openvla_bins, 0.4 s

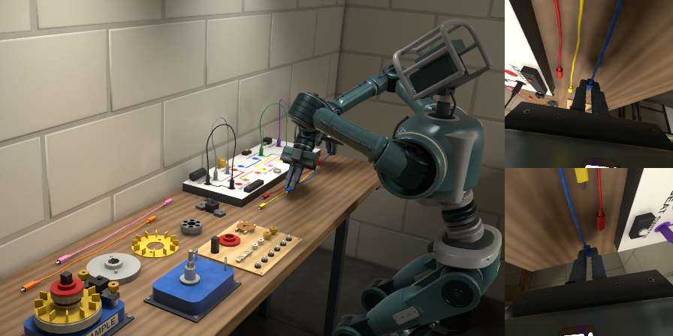R 301 -66 2143, 15 62 77, -89 -26 38, 11. L 120 57 1798, -32 93 -19, 89 23 -38, 11. Base. Camera 1523, 6 -94 -34

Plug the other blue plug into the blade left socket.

118 111 124 98 118 179 0 120 112 127 183 126 125 0 128 128 128
